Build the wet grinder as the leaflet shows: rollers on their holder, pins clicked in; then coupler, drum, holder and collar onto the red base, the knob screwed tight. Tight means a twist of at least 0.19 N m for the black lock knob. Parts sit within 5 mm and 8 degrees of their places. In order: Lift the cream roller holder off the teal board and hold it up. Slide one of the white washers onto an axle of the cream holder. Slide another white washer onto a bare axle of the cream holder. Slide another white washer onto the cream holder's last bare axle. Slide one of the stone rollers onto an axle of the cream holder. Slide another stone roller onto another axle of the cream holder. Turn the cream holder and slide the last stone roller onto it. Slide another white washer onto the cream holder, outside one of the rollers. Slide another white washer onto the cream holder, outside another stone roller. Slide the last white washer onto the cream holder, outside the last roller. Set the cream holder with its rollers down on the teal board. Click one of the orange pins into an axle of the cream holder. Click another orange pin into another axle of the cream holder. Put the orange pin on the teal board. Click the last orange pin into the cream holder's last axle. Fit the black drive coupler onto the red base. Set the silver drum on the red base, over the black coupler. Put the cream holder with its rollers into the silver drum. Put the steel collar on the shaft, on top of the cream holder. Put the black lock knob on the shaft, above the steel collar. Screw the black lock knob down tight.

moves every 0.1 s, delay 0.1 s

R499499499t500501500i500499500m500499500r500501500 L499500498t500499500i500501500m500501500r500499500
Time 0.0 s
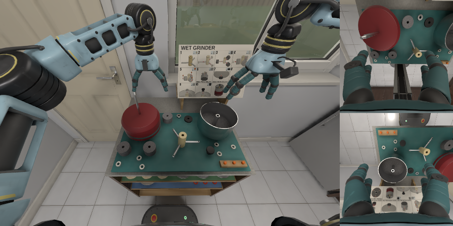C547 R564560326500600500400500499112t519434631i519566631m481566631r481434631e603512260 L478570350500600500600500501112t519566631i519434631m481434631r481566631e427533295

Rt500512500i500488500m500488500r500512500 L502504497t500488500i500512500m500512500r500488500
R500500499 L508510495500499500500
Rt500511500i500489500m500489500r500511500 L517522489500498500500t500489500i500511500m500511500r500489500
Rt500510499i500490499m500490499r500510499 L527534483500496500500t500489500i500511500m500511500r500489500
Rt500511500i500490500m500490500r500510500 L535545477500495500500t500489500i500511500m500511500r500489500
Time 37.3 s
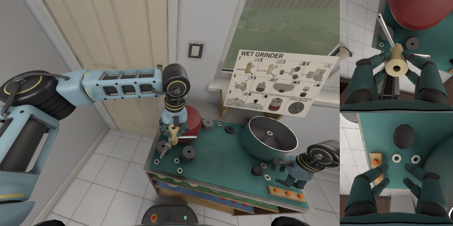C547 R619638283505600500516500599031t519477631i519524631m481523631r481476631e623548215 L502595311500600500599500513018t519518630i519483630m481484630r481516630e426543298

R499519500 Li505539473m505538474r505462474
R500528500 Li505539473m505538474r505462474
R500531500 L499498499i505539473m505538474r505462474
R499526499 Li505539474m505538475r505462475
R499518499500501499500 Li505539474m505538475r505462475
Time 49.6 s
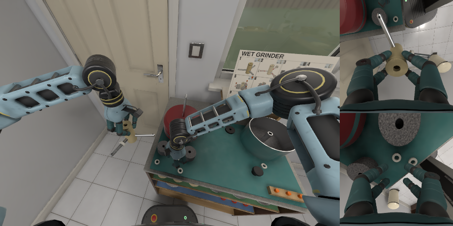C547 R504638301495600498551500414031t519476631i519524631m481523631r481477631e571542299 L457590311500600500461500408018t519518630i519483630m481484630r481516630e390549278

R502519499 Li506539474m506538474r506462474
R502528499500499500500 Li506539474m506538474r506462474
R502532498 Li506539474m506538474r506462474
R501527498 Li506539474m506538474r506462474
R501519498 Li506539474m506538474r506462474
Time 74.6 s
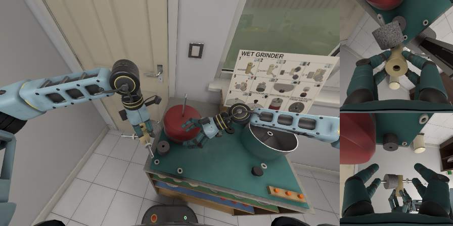C547 R516610314423564497502497400072t519456631i519544631m481544631r481456631e616553268 L470593310500600500560500420018t519518630i519483630m481484630r481516630e399547286

R469499503505496472500 L452494497501456501500i507539474m507538474r507462475
R470500503506496472500 L452494497501456501500i507539474m507538474r507462475e470500468
R469500503505496472500 L452493497501456501500i507539474m507538474r507462475e471499466
R469500503505496472500 L454493498500457500500i507539474m507538474r507462475e474499466
R468500503504495473500 L456493498500459500500i507539474m507538474r507462475
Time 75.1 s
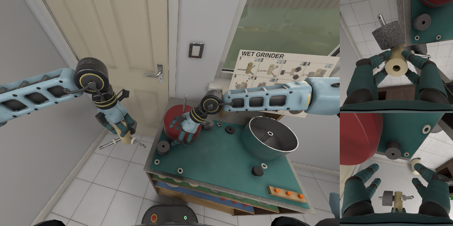C547 R504611316453588498508502400072t519456631i519544631m481544631r481456631e597535285 L450591310500600500595500469018t519518630i519483630m481484630r481516630e386547273

R469501503503495473500 L462494498500464500500i507539474m507538474r507462475
R469501503502495473500 L471495498501472501500i507539474m507538474r507462475
R471504502502495475500 L482496498501482501500i507539474m507538474r507462475
R475509501502495479500 Li507539474m507538474r507462475
R483517500502496485500 Li507539474m507538474r507462475
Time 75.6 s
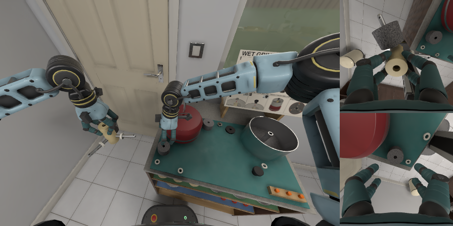C547 R493612318489599498516500401072t519456631i519544631m481544631r481456631e568526294 L438590310501600500599499511018t519518630i519483630m481484630r481516630e380548262

R490525499501498491500 L501496499501499501500i507539474m507538474r507462475
R496531498501499496500 Li507539474m507538474r507462475
R499535498 Li507539474m507538474r507462475
R501536498 Li507539474m507538474r507462475
R501535498 Li507539474m507538474r507462475
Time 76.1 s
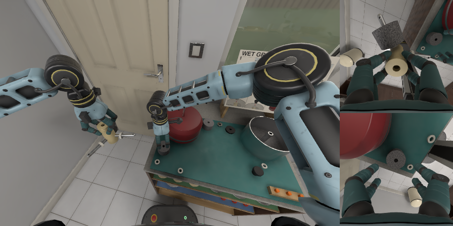C547 R489623318500600499519499402072t519456631i519544631m481544631r481456631e553531296 L437590310500600500599500513018t519518630i519483630m481484630r481516630e379548262

R501530498 Li507539474m507538474r507462475
R501523498 Li507539474m507538474r507462475
R501515499 Li507539474m507538474r507462475
Li507539474m507538474r507462475
L501497498i507539474m507538474r507462475
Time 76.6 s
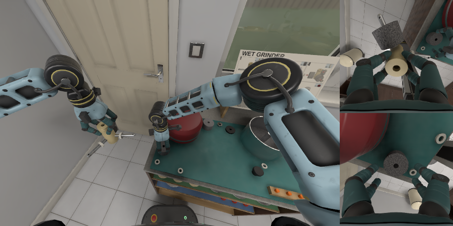C547 R489634318500600499519499402072t519456631i519544631m481544631r481456631e550537298 L437590310500600500599500513018t519518630i519483630m481484630r481516630e379548262

Li507539474m507538474r507462475
Li507539474m507538474r507462475
Li507539474m507538474r507462475
Li507539474m507538474r507462475
Li507539474m507538474r507462475
R502499499 L503497499i507539474m507538474r507462475
R504499499 L504497498i507539474m507538474r507462475
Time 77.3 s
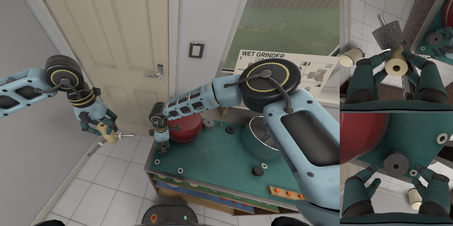C547 R489634318500600500519500402072t519456631i519544631m481544631r481456631e551537298 L437590310500600500599500513018t519518630i519483630m481484630r481516630e379548262

Li507539474m507538474r507462475
Li507539474m507538474r507462475
Li507539474m507538474r507462475
Li507539474m507538474r507462475
Li507539474m507538474r507462475
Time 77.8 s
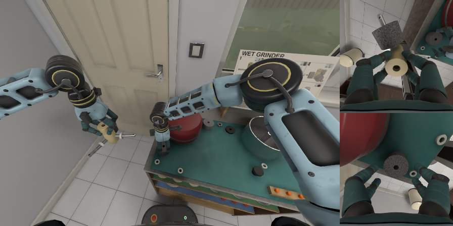C547 R490634318500600500519500402072t519456631i519544631m481544631r481456631e551537298 L438590309500600500599500513018t519518630i519483630m481484630r481516630e379548262

Li507539474m507538474r507462475
R501504499 Li507539474m507538474r507462475
R502509499 Li507539474m507538473r507462475
R503517499 Li507539474m507538473r507462475
R503523499501500499500 Li507539474m507538474r507462475
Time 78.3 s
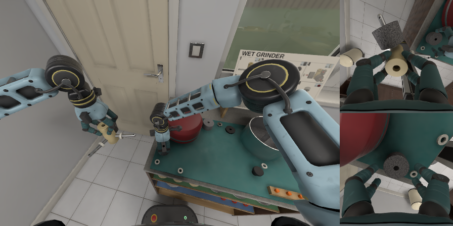C547 R490637319500600499519500402072t519456631i519544631m481544631r481456631e550539299 L438590309500600500599500513018t519518630i519483630m481484630r481516630e379548262

R503526499 Li507539474m507538474r507462475
R502525499 Li507539474m507538474r507462475
R502519499 Li507539474m507538473r507462475
R502513499 Li507539474m507538473r507462475
R501507499 Li507539474m507538473r507462475
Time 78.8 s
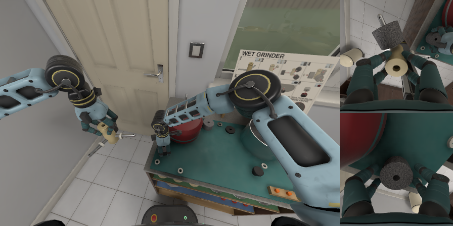C547 R490646319501600500519500402072t519456631i519544631m481544631r481456631e548544299 L438590309500600500599500513018t519518630i519483630m481484630r481516630e379548262

Li507539474m507538474r507462475
R501501498 Li507539474m507538474r507462475
Rt500503500i500497500m500497500r500504500 Li507539474m507538473r507462475
Rt500512500i500488500m500488500r500512500 Li507539474m507538473r507462475
Li507539474m507538473r507462475
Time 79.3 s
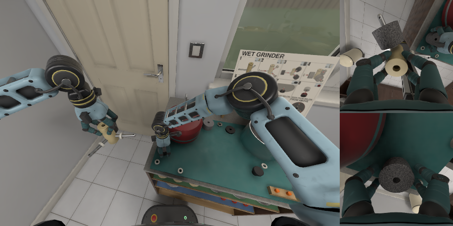C547 R490647319501600500519500402066t519459631i519542631m481542631r481459631e548545299 L438590309500600500599500513018t519518630i519483630m481484630r481516630e379548262

Rt500511500i500489500m500488500r500512500 Li507539474m507538474r507462475
Rt500499500i500500499m500500499r500505500 Li507539474m507538474r507462475
Rt500509498i500486498m500486498r500513498 Li507539474m507538473r507463475
Rt500521494i500468491m500468491r500530491 Li507539474m507538473r507463475
Rt500532489i500454481m500454481r500545481 Li507539474m507538473r507462475
Ri500455481m500455481 Li507539474m507538474r507462475
Rm500455481 Li507539474m507538474r507463475
Ri500455481 Li507539474m507538473r507463475
Li507539474m507538473r507463475
Li507539474m507538473r507463475
Li507539474m507538474r507463475
Li507539474m507538474r507463475
R501496498e498496499 Li507539474m507538473r507463475
R501491499 Li507539474m507538473r507463475
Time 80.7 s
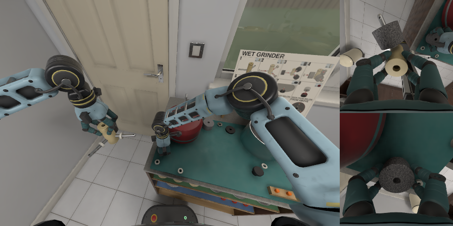C547 R490647319501600500519500402050t519468630i519534631m481534631r481467631e548545299 L438590309500600500599500513018t519518630i519483630m481484630r481516630e379548262

R501481499 Li507539474m507538473r507463475
R501467499 Li507539474m507538473r507463475
R501454499 Li507539474m507538473r507463475
R501446499 Li507539474m507538473r507463475
R502443498500500501500 Li507539474m507538473r507463475
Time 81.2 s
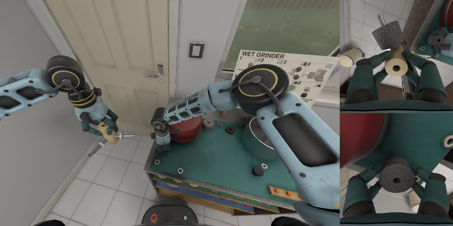C547 R490639319500600500519500402050t519468630i519534631m481534631r481467631e549539298 L438590309500600500599500513018t519518630i519483630m481484630r481516630e379548262

R503443498499501502500 Li507539474m507538473r507463475
R507447498499503505500 Li507539474m507538473r507463475
R515457497498507511500 Li507539474m507538473r507463475
R524468496497512518500 L504497499i507539474m507538473r507463475
R533479495495517525500 L511498499501500501500i507539474m507538473r507463475
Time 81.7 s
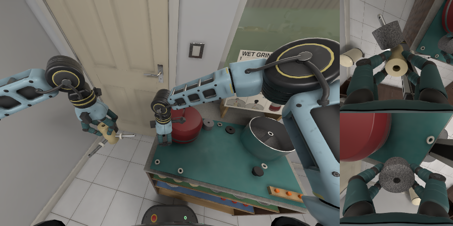C547 R492618318495600500516501401050t519468630i519534631m481534631r481467631e559528295 L438590309500600500599500513018t519518630i519483630m481484630r481516630e380548262

R540487494493520531500 L522498499i507539474m507538473r507463475
R543491493491521533500 L536499499i507539474m507538473r507463475
R544493492489521534500 L547500499i507539474m507538473r507463475
R543495492487520534500 L556501499i507539474m507538473r508463475
R543496493485519535500 L560502499i507539474m507538473r508463475
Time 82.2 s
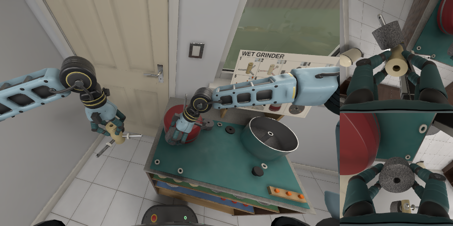C547 R506612316452588497489490401050t519468630i519534631m481534631r481467631e599536284 L449591310499600500599501513018t519518630i519483630m481484630r481516630e386547272

R543496493484518535500 L562502499i507539474m507538473r508463475e540493541
R544496493483517534500 L562502498i507539474m507538473r508463475e545492539
R544497493482516534500 L562502498i507539474m507538473r508463475e548492536
R543497493481514534500 L562502498i507539474m507538473r508463475e550494533
R542497494479512534500 L562502499i507539474m507538473r508463475e553496530
